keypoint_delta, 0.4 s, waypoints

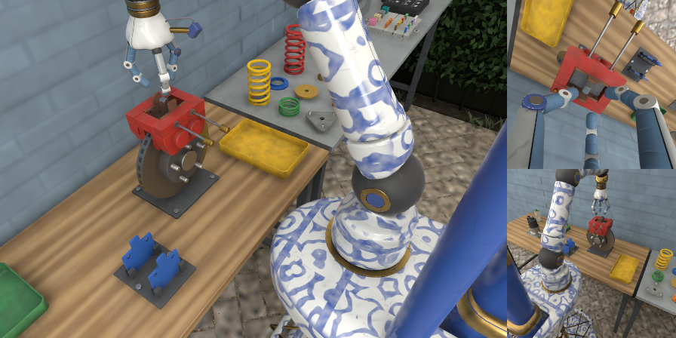R -205 428 702, 0 100 1, -56 1 -83, 46, tips 0 -31 146, 27 15 146, -26 15 146. Base. Camera 780, -1 70 71, 100 2 0

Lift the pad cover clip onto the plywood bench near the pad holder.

R501500500499499500499499500t500500500i500501500m500500500 B505499500
